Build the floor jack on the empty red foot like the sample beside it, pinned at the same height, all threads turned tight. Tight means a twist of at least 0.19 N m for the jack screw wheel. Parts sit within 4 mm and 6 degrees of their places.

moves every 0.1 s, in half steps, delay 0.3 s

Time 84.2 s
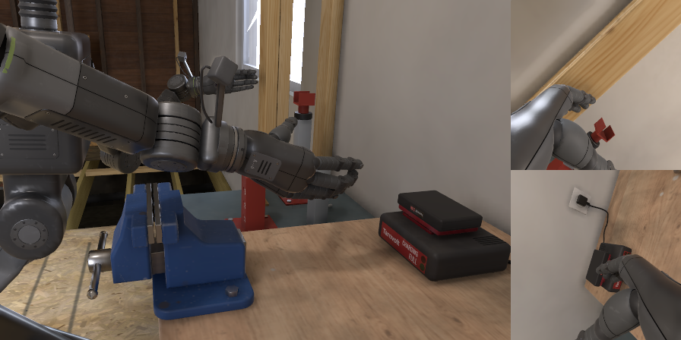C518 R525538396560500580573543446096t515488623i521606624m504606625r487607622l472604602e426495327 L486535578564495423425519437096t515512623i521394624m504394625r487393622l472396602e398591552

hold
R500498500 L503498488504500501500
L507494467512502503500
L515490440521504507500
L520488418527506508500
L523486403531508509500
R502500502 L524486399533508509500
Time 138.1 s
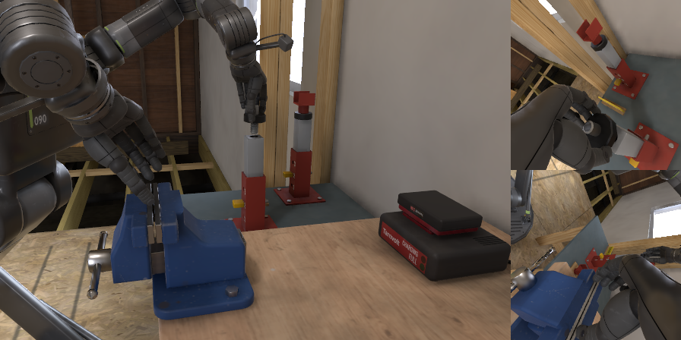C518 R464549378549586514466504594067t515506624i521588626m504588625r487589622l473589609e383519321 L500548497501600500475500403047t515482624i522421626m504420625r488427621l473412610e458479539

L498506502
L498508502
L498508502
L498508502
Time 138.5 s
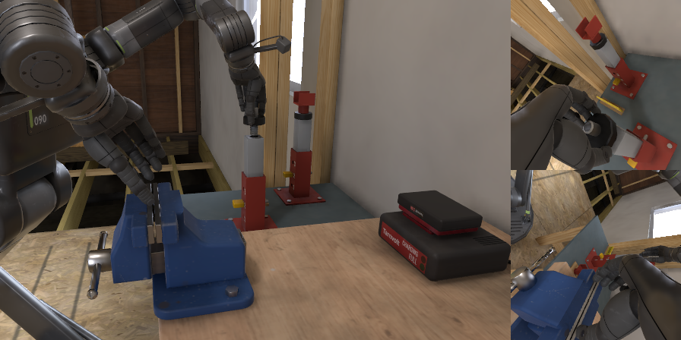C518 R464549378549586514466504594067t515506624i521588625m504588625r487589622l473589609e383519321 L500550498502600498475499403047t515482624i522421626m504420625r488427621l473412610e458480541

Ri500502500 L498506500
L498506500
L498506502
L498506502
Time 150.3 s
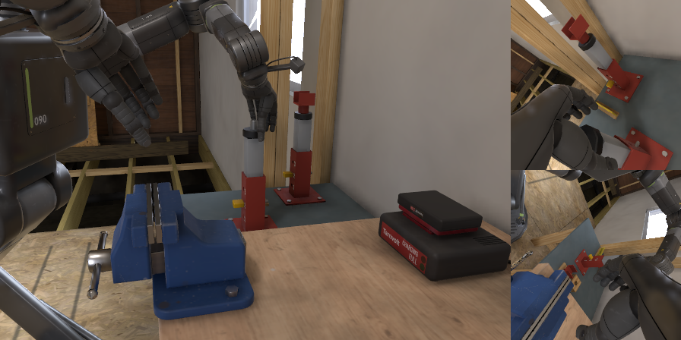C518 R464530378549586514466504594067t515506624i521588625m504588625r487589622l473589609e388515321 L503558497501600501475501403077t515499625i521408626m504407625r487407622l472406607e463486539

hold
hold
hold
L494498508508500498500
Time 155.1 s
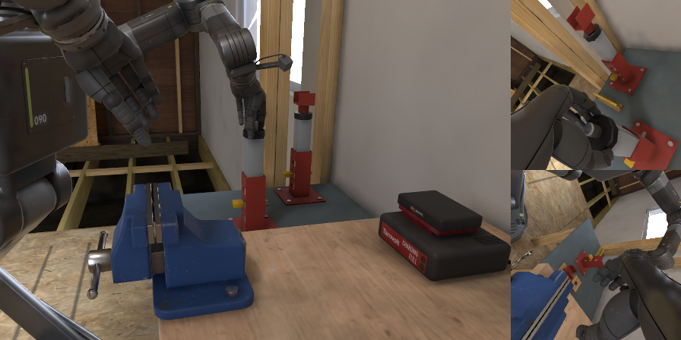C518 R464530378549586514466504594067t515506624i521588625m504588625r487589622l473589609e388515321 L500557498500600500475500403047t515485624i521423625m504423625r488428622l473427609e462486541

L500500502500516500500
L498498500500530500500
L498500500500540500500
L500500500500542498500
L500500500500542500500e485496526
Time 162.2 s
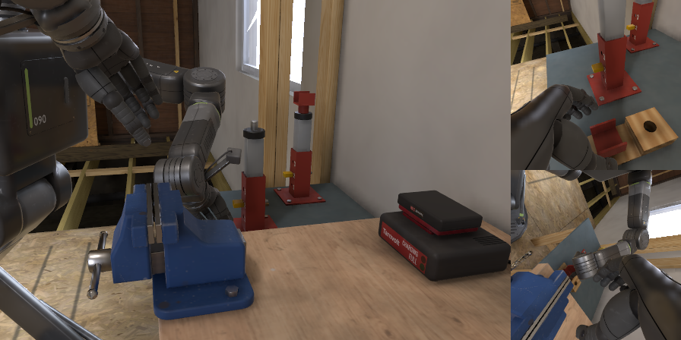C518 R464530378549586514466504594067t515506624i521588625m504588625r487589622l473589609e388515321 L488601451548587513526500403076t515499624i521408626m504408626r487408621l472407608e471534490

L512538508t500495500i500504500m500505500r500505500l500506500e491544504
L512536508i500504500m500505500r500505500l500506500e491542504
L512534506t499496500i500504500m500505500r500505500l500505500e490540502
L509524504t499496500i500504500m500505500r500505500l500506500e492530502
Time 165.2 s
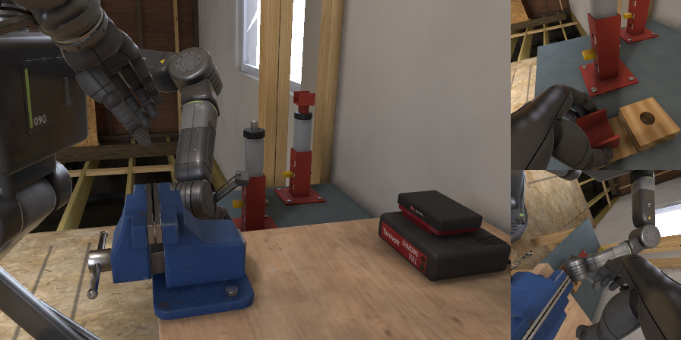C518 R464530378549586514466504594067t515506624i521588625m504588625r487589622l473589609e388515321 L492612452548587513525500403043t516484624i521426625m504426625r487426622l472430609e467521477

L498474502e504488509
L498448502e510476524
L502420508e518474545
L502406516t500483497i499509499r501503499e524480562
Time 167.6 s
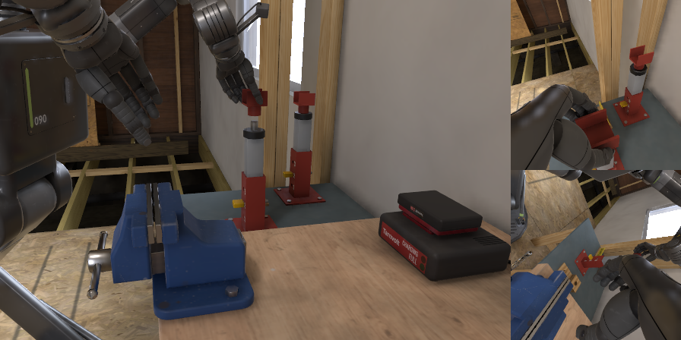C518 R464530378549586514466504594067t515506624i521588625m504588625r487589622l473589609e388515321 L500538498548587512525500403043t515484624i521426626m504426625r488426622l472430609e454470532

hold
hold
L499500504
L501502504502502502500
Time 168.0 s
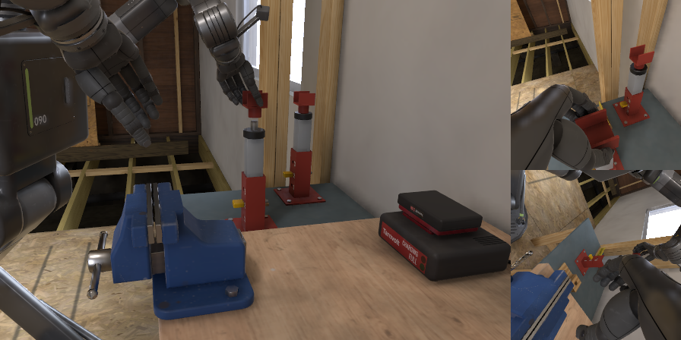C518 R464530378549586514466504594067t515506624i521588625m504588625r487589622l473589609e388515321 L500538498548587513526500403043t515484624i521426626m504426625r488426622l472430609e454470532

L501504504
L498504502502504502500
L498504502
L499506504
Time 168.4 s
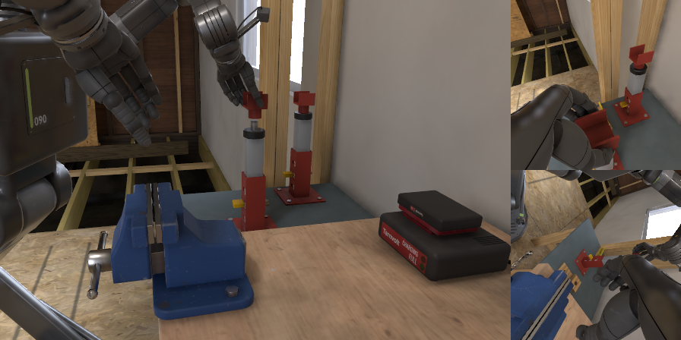C518 R464530378549586514466504594067t515506624i521588625m504588625r487589622l473589609e388515321 L501539498548587513525501403043t515484624i521426626m504426625r488426622l472430609e455470531

L499506504
L497508503
L498508502
L498508502
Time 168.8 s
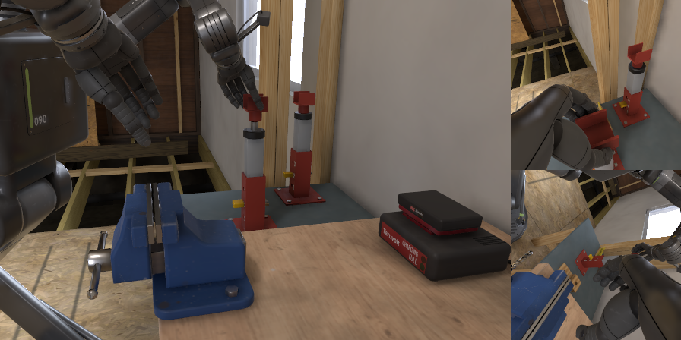C518 R464530378549586514466504594067t515506624i521588625m504588625r487589622l473589609e388515321 L501541498547587513523502403043t515484624i521426626m504426625r488426622l472430609e455471531

L498508502
L498508502
L498510502
L498510502
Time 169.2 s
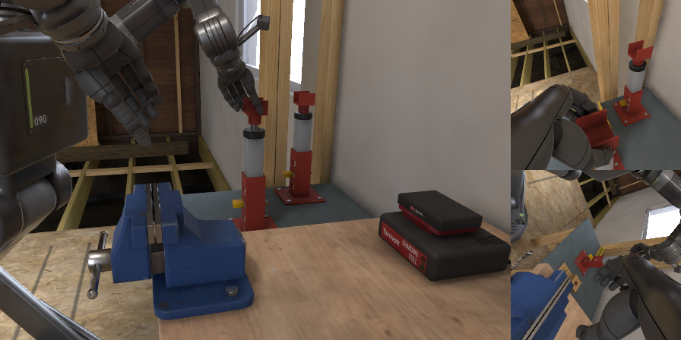C518 R464530378549586514466504594067t515506624i521588625m504588625r487589622l473589609e388515321 L501543498547587513523502403043t515484624i521426626m504426625r488426622l472430609e456472531

L497510503
L498508502
L498508502
L498506502
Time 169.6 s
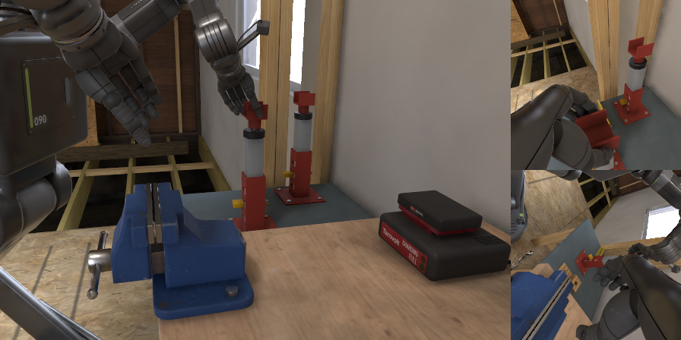C518 R464530378549586514466504594067t515506624i521588625m504588625r487589622l473589609e388515321 L501545498547587513523502403043t514484624i521426626m504426625r488426622l472430609e457473531

hold
L498496502
hold
hold
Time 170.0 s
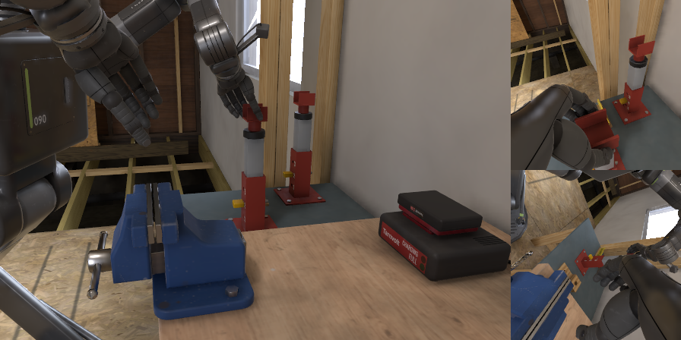C518 R464530378549586514466504594067t515506624i521588625m504588625r487589622l473589609e388515321 L500546498548587513523502403043t515484624i521426626m504426625r488426622l472430609e457474531

hold
L498498502
hold
L499500504t500491499i500505499m500504499r500501500
Lt500499500i500501500m500501500r500501500
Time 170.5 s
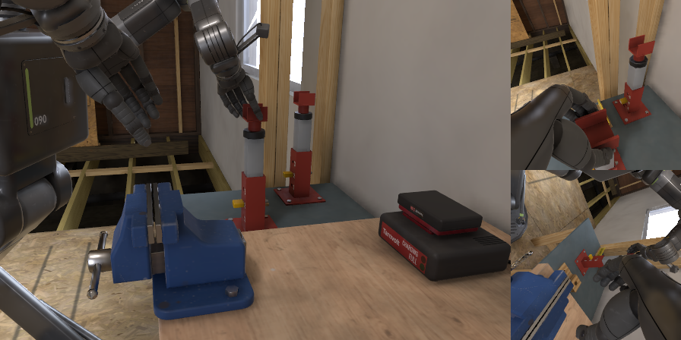C518 R464530378549586514466504594067t515506624i521588625m504588625r487589622l473589609e388515321 L500546498548587513523502403043t515484624i521426626m504426625r488426622l472430609e457473531

Lt500501500i500499500m500499500r500499500l500499500
Lt500501500i500498500m500498500r500498500l500498500
L500498502t500501500i500498500m500497500r500497500l500497500
Lt500502500i500497500m500497500r500497500l500496500
L496490501t500507500i500492500m500492500r500491500l500488500
L487470499t500511500i500487500m500487500r500486500l501484500
L481448498t500509500l501487500
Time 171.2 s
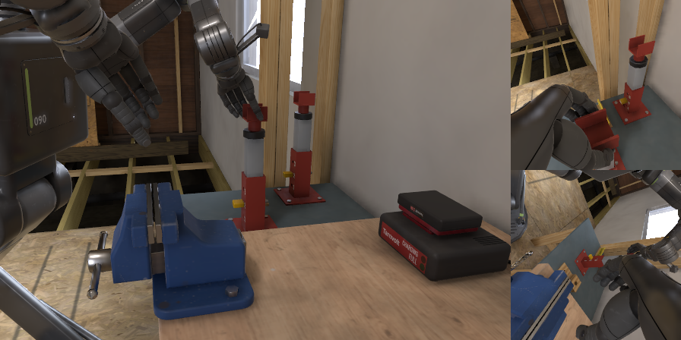C518 R464530378549586514466504594067t515506624i521588625m504588625r487589622l473589609e388515321 L501546498547587513523502403048t515486624i521423626m504423625r488424622l472428609e457474531

L474436496t500505500
L470430495t500501500l500497499
L466428493l500497499e457452493
L466430493e450446487
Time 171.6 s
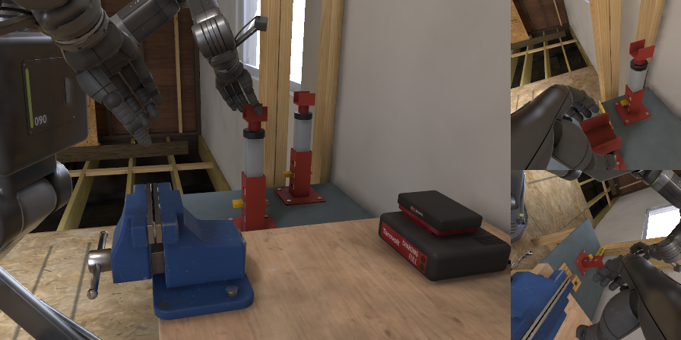C518 R464530378549586514466504594067t515506624i521588625m504588625r487589622l473589609e388515321 L498539498548587513523502403071t515496624i521411626m504411625r488410622l473411609e454470532

L470442495502500500500e459456489
L477460497
L490480500
hold
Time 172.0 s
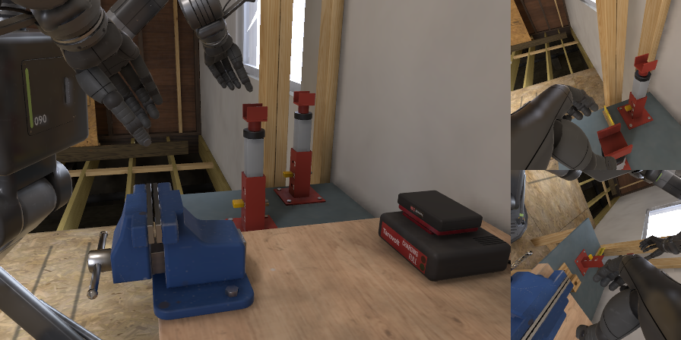C518 R464530378549586514466504594067t515506624i521588625m504588625r487589622l473589609e388515321 L493527496548587513523502403072t515497624i521410626m504410625r488409622l473409608e447462531

hold
hold
hold
hold
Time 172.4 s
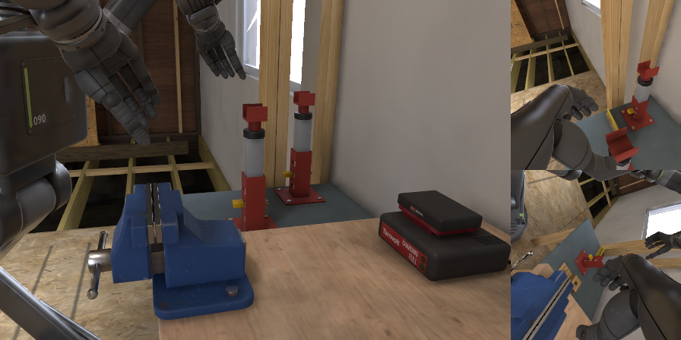C518 R464530378549586514466504594067t515506624i521588625m504588625r487589622l473589609e388515321 L490522495548587514523502403072t515497624i521410626m504410625r488409622l473408608e444459531

hold
hold
hold
hold
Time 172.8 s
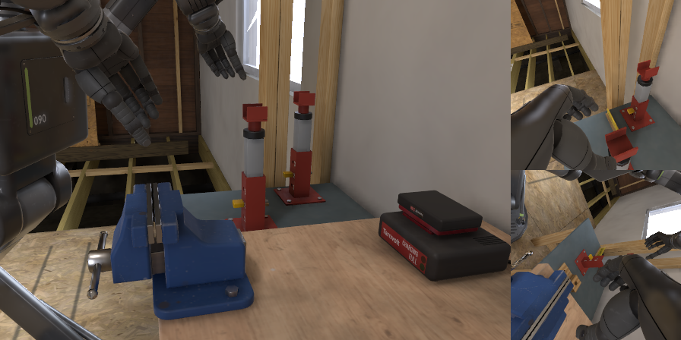C518 R464530378549586514466504594067t515506624i521588625m504588625r487589622l473589609e388515321 L490522495548587514523502403072t515497624i521410626m504410625r488409622l473408608e444459531

hold
hold
hold
hold
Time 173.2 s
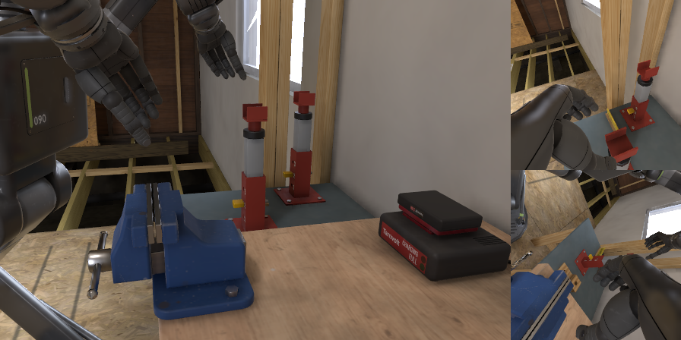C518 R464530378549586514466504594067t515506624i521588625m504588625r487589622l473589609e388515321 L490522495548587514523502403072t515497624i521410626m504410625r488409622l473408608e444459531

done
